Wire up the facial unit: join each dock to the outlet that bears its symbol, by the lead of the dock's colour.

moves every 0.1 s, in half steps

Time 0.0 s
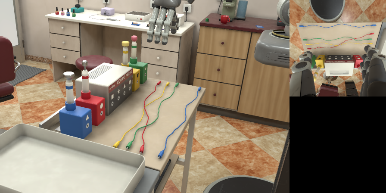C525 R525575557500600500458500409152t500408676i530590678m500590678r470590678e610456563

hold
R500494500
R500480500e500482500
R500468500e497464501
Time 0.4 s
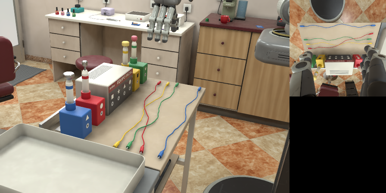C525 R525571557500600500458500409152t500408676i530590678m500590678r470590678e610454563

R500464500e497460501
R500476500e498472499
R500490500
hold
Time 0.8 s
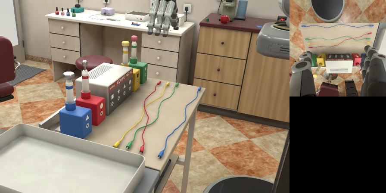C525 R525567557500600500458500409152t500408676i530590678m500590678r470590678e610448563

hold
hold
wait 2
Ri500507497r500507497
Ri500517491r500517491
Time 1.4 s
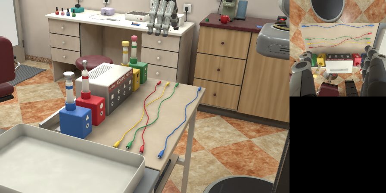C525 R525567557500600500458500409152t500408676i530591678m500590678r470591678e610448563

Ri500523487r500523487
Ri500522486r500522486
Ri500516489r500516489
Ri500511492r500511492
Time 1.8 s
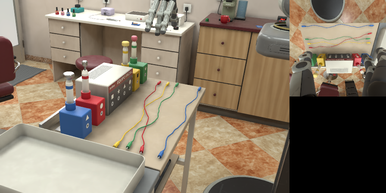C525 R525567557500600500458500409152t500407676i530618662m500590678r470618662e610448563

Ri500507495r500507495
Ri500505496r500505496
R503498497t500505500m500495500
R514494482503504497500t500512500i500502498m500488500r500502498
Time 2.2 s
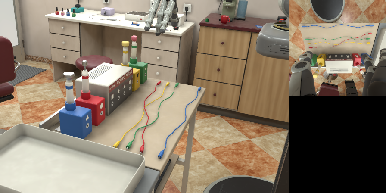C525 R525567557500600500458500409152t500408676i530623658m500589678r470623658e610448563

R526490468509506493500i500501499r500501499
R534488458512508492500t500510499m500490499
R538488455515510495500t500508499m500490499
R540486454519512497500t500507500m500489500
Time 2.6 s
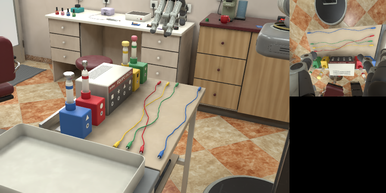C525 R533565548505599510452511413126t500423676i530624657m500572678r470624657e613447558

R544484451520514498500t500507500m500488500
R542484450523518501500t500507500m500487500
R536486454524520505500t500507500m500488500
R526490459521520511500t500508500m500488500
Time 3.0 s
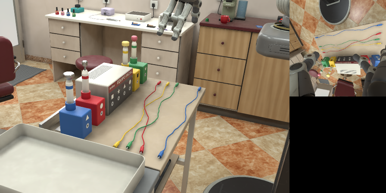C525 R541561538505596526439524424104t500430676i530624657m500558678r470624657e617445552

R518494462519522516500t500508499m500488500
R510500465518522520500t500509500m500488497
R501504466514520523500t500509500m500488491
R492508467510520523500t500510500m500487485
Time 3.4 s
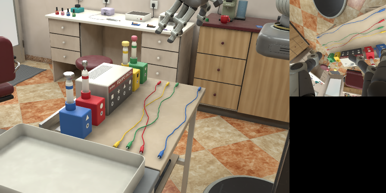C525 R542561530495592538424521438079t500439676i530624657m500542672r470624657e618445548

R486512466505520526500t500510500m500488485
R479518466502518527500t500510500m500489491
R476524464499518528500t500510496m500490496
R470530462495518528500t500512490m500490499
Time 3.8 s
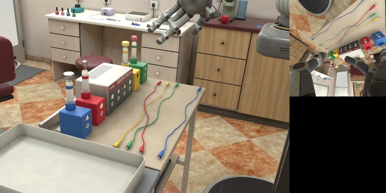C525 R537566522482589541413505451053t500451674i530624657m500528661r470624657e615447544

R464536461491516527500t500512486m500494500
R462540461488516525500t500512485m500495500
R461546458486516524500t500511490m500497500
R461550458482514523500t500508495
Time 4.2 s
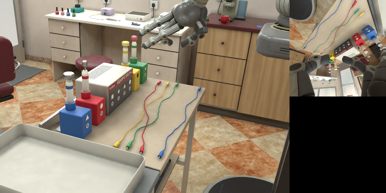C525 R528575513471588536408485463032t500467658i530624657m500522660r470624657e608451539

R460552460480512522500t500506499
R461552463479512520500t500505500
R463554463476512516500t500506501
R465558464475512514500t500503500i500500501m500497499r500500501
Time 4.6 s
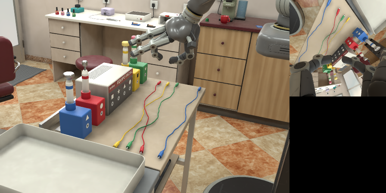C525 R521586505463589527408469474026t500472658i530624657m500522660r470624657e600456534

R468560467474512511500t500506497i500495504m500490495r500495504
R470562468473512508500t500501499i500500501m500498499r500500501
R472564469474512506500t500505498i500497502m500494497r500497502
R471564471472512506500t500501502i500505496m500505503r500505496
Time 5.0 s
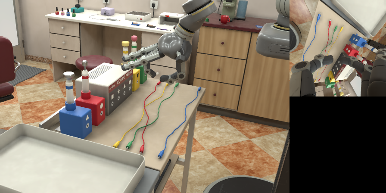C525 R513601497459590513409459492016t500476657i530620661m500516658r470620661e592463530

R475566472470512505500t500501501
R478568476469512502500i500503497r500503497
R479568476470512501500i500504496r500505496
R480566481470512499500i500504496
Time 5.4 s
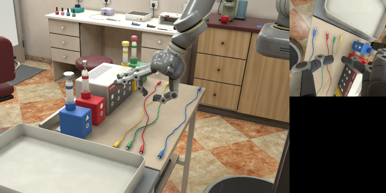C525 R508617490458591497409459511020t500477658i530620661m500520660r470621660e584471525

R485564485471512497500i500505496m500501500
R491556490474510496500
R492548493477510497500i500504496r500502498
R492542493477508497500i500501498
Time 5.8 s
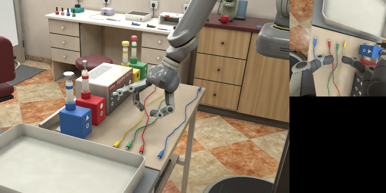C525 R507629488461590483410465525021t500476658i530624657m500521660r470624658e582480513

R491540490477508497500
R493546497476510495500
R496550500475510492500i500501500e467544502
R500548500475510492500i500500501e463542511
